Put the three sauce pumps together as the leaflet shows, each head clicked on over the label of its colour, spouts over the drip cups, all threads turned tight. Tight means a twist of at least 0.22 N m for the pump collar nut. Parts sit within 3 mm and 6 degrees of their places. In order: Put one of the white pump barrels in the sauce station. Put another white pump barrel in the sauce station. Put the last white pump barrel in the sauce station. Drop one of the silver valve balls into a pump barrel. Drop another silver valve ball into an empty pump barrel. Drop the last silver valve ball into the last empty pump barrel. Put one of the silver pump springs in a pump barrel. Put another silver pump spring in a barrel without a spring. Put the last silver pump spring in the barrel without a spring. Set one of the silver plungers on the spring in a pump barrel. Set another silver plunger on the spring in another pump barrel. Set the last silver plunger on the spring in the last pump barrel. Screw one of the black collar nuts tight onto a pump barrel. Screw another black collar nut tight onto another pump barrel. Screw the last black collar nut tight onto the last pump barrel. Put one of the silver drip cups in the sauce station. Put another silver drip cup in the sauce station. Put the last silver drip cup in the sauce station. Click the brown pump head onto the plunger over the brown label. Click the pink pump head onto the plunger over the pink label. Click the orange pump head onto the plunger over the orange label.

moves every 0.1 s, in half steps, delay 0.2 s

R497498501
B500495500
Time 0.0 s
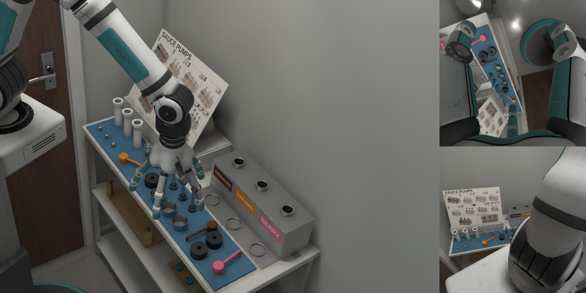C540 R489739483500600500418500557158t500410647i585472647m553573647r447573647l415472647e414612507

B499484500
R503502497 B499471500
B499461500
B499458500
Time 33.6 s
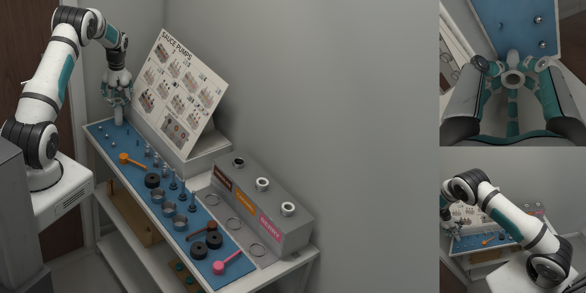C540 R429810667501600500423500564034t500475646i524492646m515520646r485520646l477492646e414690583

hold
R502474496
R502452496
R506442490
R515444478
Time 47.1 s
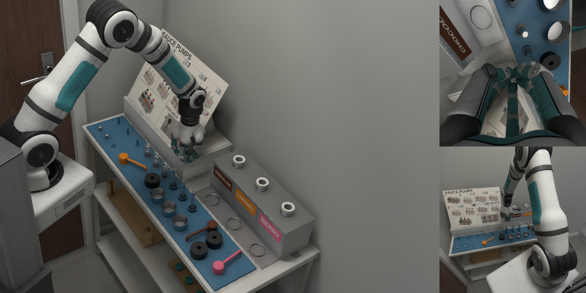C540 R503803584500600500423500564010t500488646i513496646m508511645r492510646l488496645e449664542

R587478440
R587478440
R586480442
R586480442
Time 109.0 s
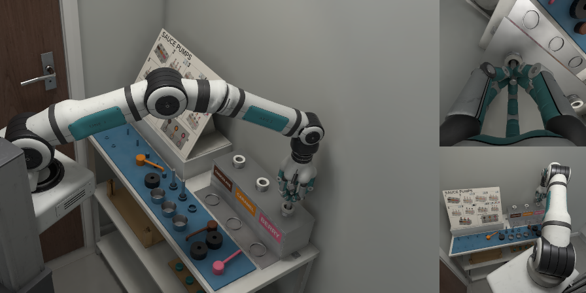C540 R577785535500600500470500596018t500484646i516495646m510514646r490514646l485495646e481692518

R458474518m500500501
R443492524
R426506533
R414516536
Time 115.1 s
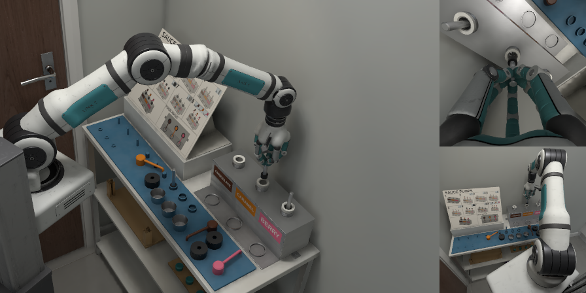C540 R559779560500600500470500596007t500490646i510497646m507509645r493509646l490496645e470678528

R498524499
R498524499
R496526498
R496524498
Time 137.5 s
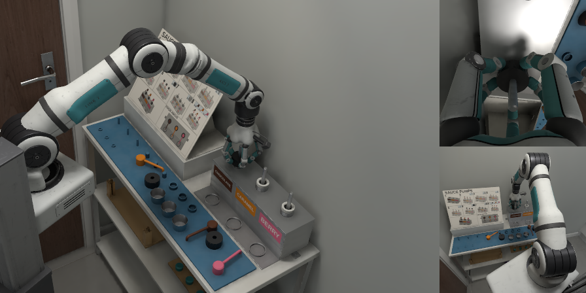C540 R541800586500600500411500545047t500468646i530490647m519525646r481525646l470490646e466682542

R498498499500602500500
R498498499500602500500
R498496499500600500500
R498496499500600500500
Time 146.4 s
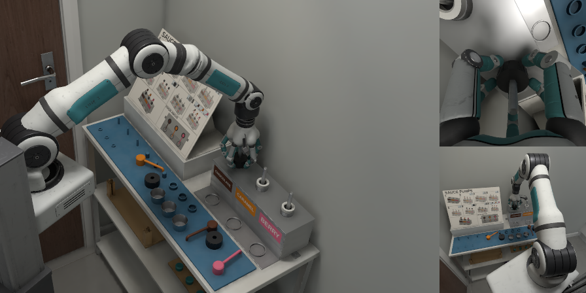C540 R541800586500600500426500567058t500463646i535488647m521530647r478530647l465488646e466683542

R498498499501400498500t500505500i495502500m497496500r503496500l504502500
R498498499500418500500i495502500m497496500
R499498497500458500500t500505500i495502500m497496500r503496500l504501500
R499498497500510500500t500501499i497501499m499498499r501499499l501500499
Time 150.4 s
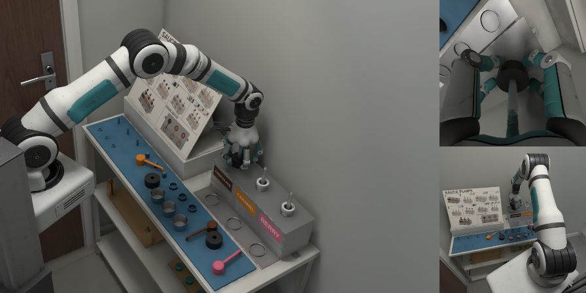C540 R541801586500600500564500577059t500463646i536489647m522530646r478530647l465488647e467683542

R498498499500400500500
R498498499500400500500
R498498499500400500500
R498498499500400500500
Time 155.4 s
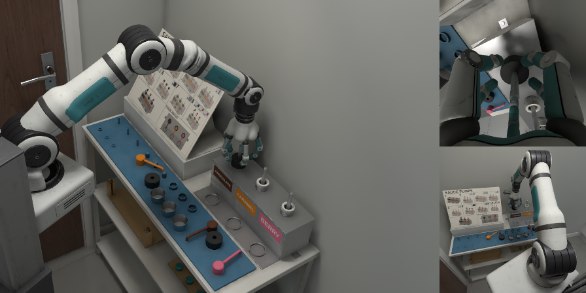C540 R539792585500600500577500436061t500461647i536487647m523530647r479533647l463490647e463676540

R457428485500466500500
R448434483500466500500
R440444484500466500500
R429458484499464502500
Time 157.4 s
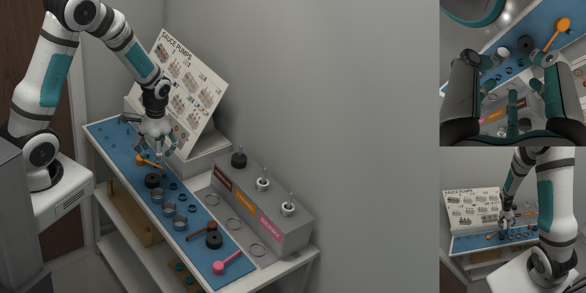C540 R468797577500600500577500564062t500461647i537488647m523531647r477532647l463488647e429650535

R489574521502466501500
R506572528502466501500
R519560527502470501500
R523542522500476500500
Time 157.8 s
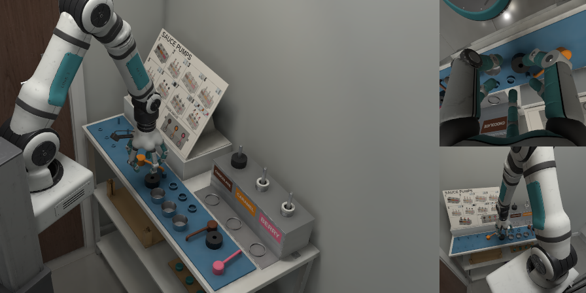C540 R465813583500600500557500582062t500461647i537488647m523531647r477532647l463488647e437660547

R518524514501484498500
R509510506
hold
hold
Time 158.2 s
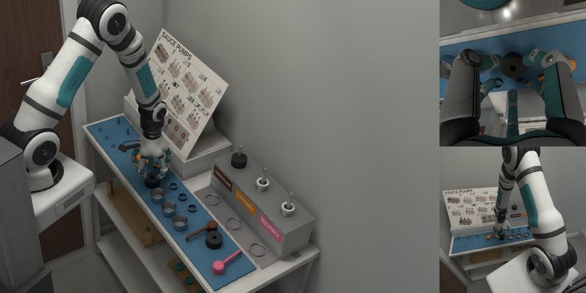C540 R469820587500600500546500589062t500461647i537488647m523531647r477532647l463488647e441666552

hold
hold
hold
R502498496
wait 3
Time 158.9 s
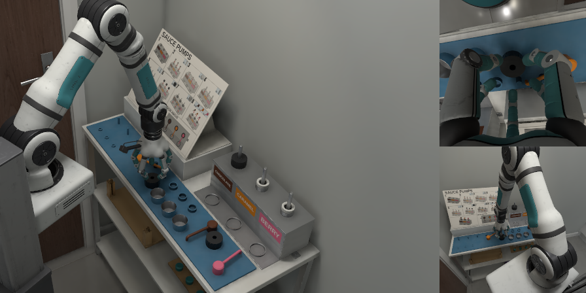C540 R469820586501600500546500589062t500461647i537488647m523531647r477532647l463488647e441666552

R499518497
R499536497
R499536497
R501528498t500502500i498501500m499499500r501498500l502500500
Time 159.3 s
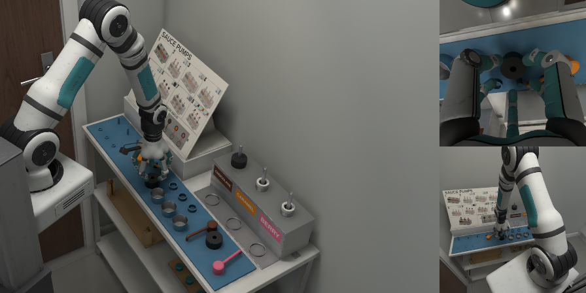C540 R469824586500600500547500589062t500461647i537488647m523531647r477532647l463488647e443668554

R501524498t500505500i495502500m497496500r503496500l505501500
R501520498t500505500r503496500
R499512497t500505500i495502500m497496500r503496500l505501500
Rt500505500i495502500m497496500r503496500l505502500
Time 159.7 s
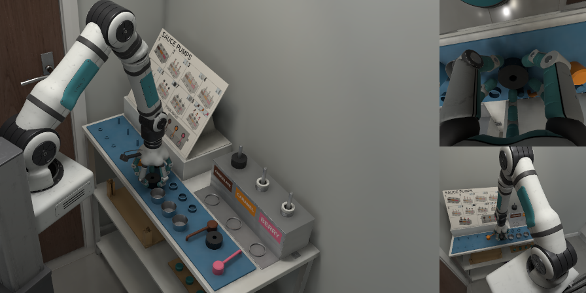C540 R469830586500600500547500589055t500465647i533489647m521529647r479529647l466489647e445673557

Rt500502499i497501499m498498499r501498499l502501499
Rt500507497i490503496m494492496r506491496l509503496
R502496496500498500500t500513494i482506491m489485492r511485492l517505492
R512476492500492500500t500516493i478507489m487482490r514481489l521507490
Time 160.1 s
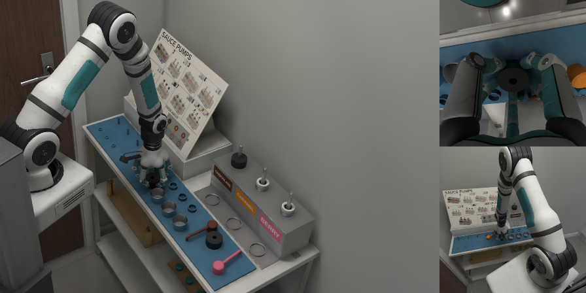C540 R469831586500600500546500589048t500469646i530490646m519526646r481526646l470490646e445673557

R522454487500484500500i479507490r513482490
R539444479500474500500t500514494
R552444472500466500500
R562448469500464500500
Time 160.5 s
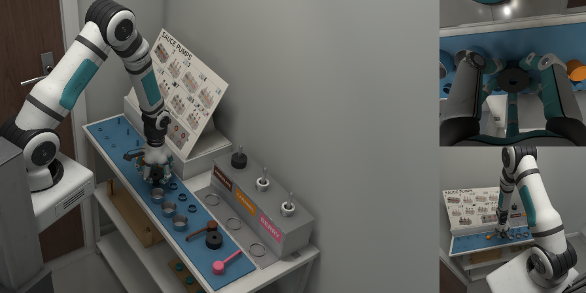C540 R474823584501600500535500594046t500470646i529490646m519526646r482525646l471490645e445668552

R567452469500464500500
R567454469499464502500
R566456466500464500500
R566458464500464500500
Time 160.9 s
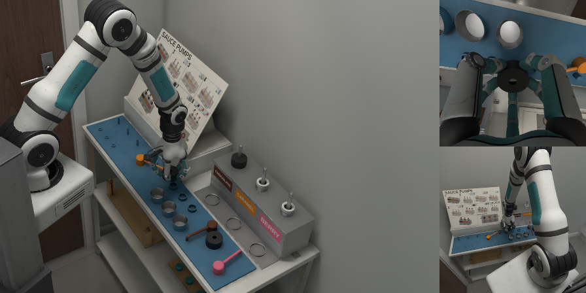C540 R490811576500600500505500600046t500470646i529490646m518526646r482525646l471490645e447663542

R568458465498464499500
R567460467498464499500
R569462468501464498500
R570462466501464498500
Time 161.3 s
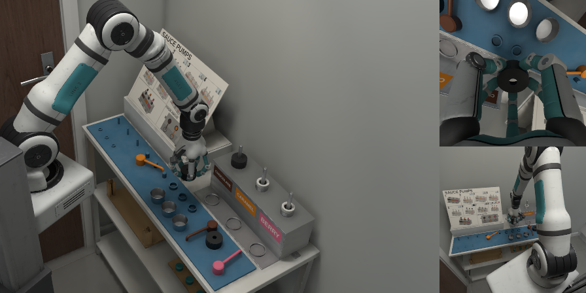C540 R503803570499600500480500598046t500470646i529490646m518526646r482525646l471490645e450661535

R568462465498464499500
R568462465498464499500
R570462466500464500500
R570464466500464500500
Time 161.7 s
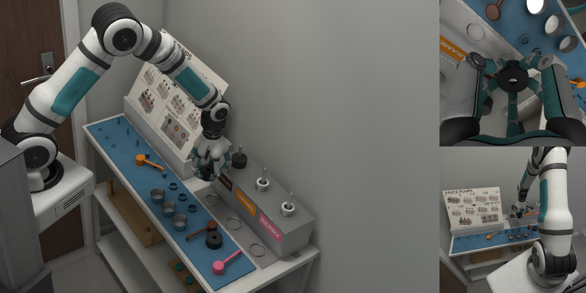C540 R521794561500600500451500587046t500470646i529490646m518526646r482525646l471490645e453662530

R570466466501464498500
R570466466501464498500
R568466465500464500500
R569466463498464499500
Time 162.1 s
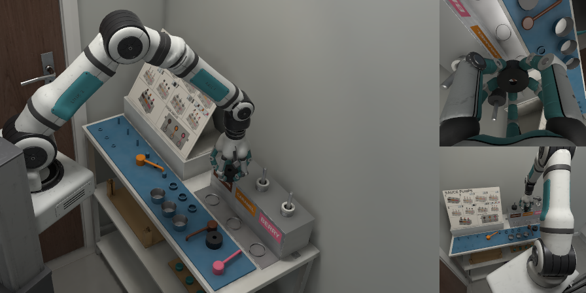C540 R537787554500600500429499570046t500470646i529490646m518526646r482525646l471490645e458664526

R571466464499464497500
R570468466501464498500
R570470466500464500500
R571472464500466500500
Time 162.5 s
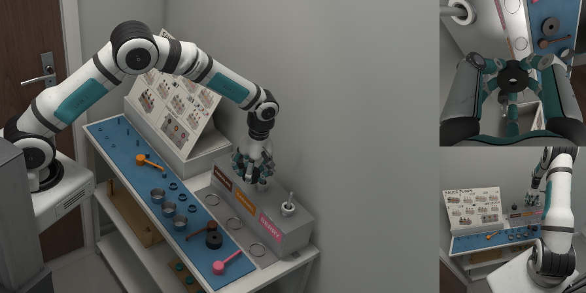C540 R551780547500600500414500550046t500470646i529490646m518526646r482525646l471490645e465669522

R571474464500464500500m488482491r514483490l519506491
R571478462501464498500
R571486464501466498500
R557496471499470497500
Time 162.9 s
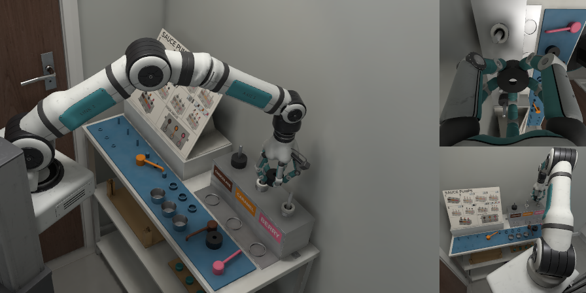C540 R567775539499600500403499525046t500469646i529490646m519525646r482525646l471490645e473679519

R539506479499478497500
R517504490500488500500
R503500497
hold
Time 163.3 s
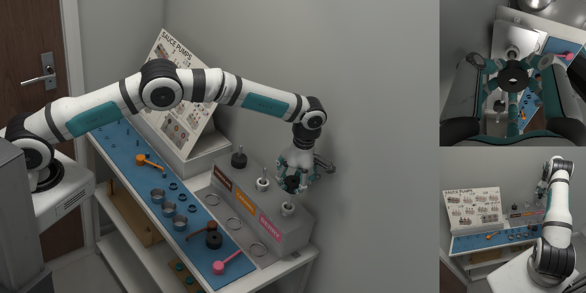C540 R577776535499600500400499508046t500469646i529490646m519525646r482525646l471490645e479689518

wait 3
R497496501i480508491
R495496502
hold
hold
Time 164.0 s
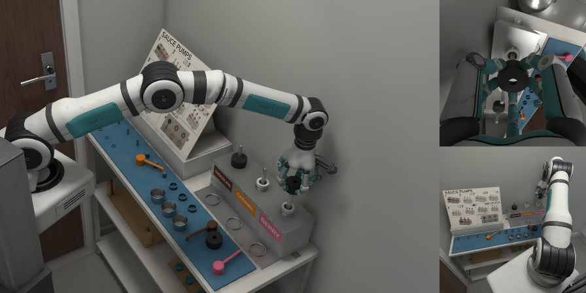C540 R577776535499600500400499508046t500469646i529490646m519525646r482525646l471490645e479689518

R498496499
hold
R498506499
R497522501
R497536501
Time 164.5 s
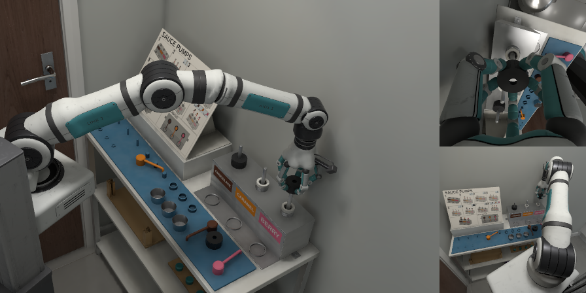C540 R577776535499600500400499508046t500469646i529490646m519525646r482525646l471490645e479690518

R497542501
R496540498
R496530498501500498500
R496528498
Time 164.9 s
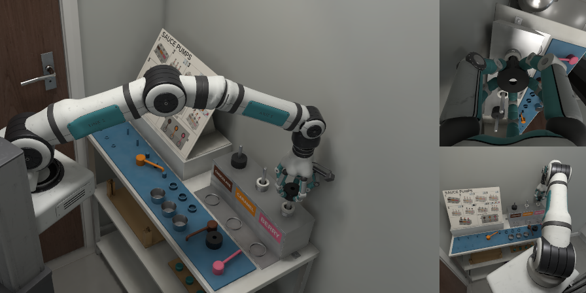C540 R577786535499600500400499508046t500469646i529490646m519525646r482525646l471490645e481693518

R497532501
R497536501
R498534499
R496530498
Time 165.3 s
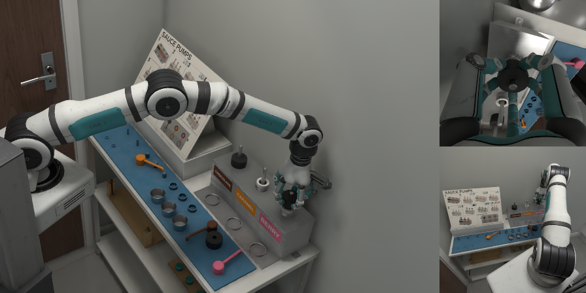C540 R577794535500600500400500508046t500469646i529490646m519525646r482525646l471490645e482696518

R496522498
R496514498
hold
R497500501
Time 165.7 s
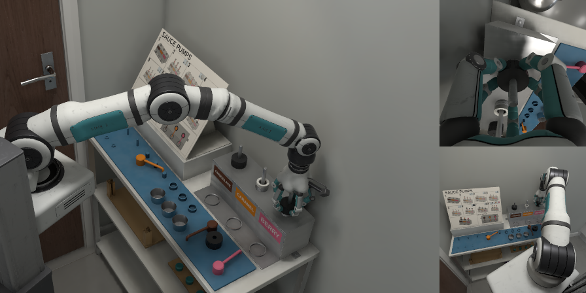C540 R577799535500600500400500508046t500470646i529490646m519525646r482526646l471491645e483699518

hold
hold
R497500501500542500500t500512494i483508491m489485491r511484491l516505493
R497500501500586500500t500511496i485507493m490487493r510486493l514504495
R497500501500600500500t500510496i486507493r509487493l513503495
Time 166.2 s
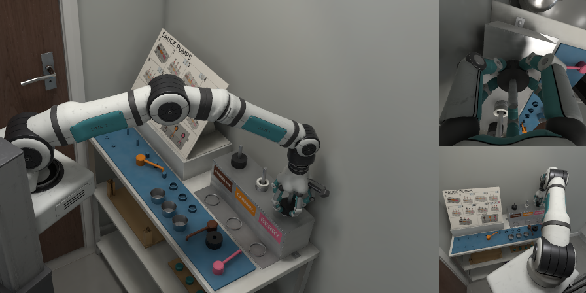C540 R577799535500600500404500530046t500469646i530490646m519525646r482526646l471491645e483699518

R497500501500602500500t500509497i487507494m491488494r508488494l511503496
R497500501500602500500m492489495
R497500501500602500500t500509497i488506495r508489495
R497500501500602500500m492490495r508490495l510503496
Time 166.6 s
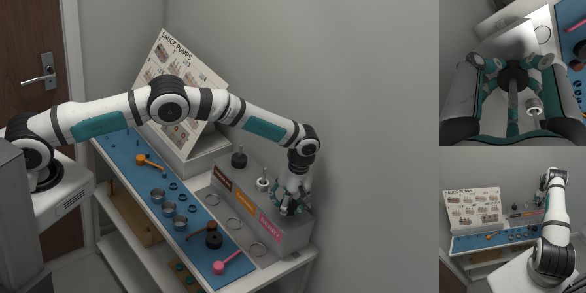C540 R577799535500600500452500588047t500469646i530490646m519525646r482525646l471490646e483699518

R497500501500602500500
R497500501501602498500
R497500501501602498500
R497500501500602500500
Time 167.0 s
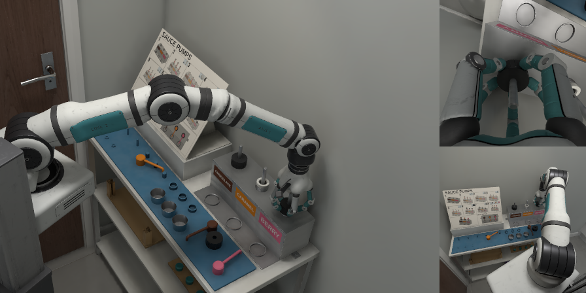C540 R577799535501600500526500596047t500469646i530490646m519525646r482525646l471490646e483699518

R499500502502602501500
R499500502502602501500
R499500502500602500500
R499500502501602498500
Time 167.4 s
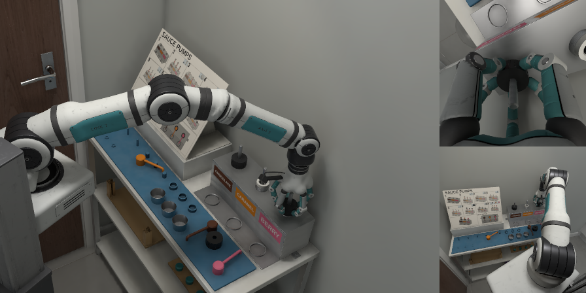C540 R577799535500600500586500551047t500469646i530490646m519525646r482525646l471490646e483699518

R499500502501602498500
R499500502501602498500
R499500502500602500500
R500500500500602500500t500506498i492504497m495493497r506493497l507503498
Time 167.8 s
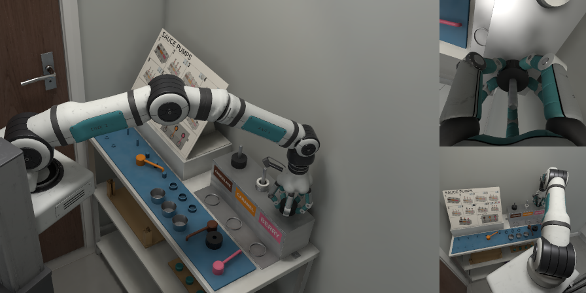C540 R577799535500600500599500486047t500469646i530490646m519525646r481525646l470490646e483699519

R500500500501602498500t500502499i498501499m499498499r502498499l502501499
R498498499501594498500t500499500i501500500m501500500r500501500l500499500
R498500499501558498500i501500500m501500500
Rt500499500i501500500m500501500r500500499l500499500
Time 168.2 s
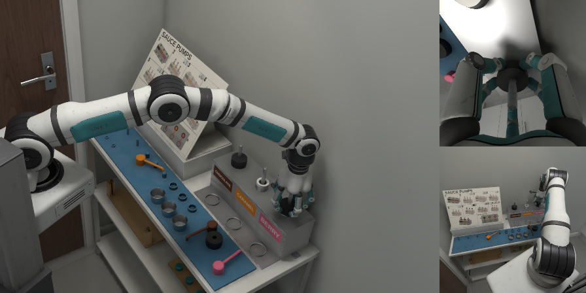C540 R577799535500600500559500419049t500467646i531489646m519526646r481526646l469489646e483699519

R497498501500504500500t500499500i501500500m500501500r499500500l499500500
Rt500497500i503499500m502503500r498502500l497499500
Rt500497500r498502500
R498496499501492498500m501502500r498502500
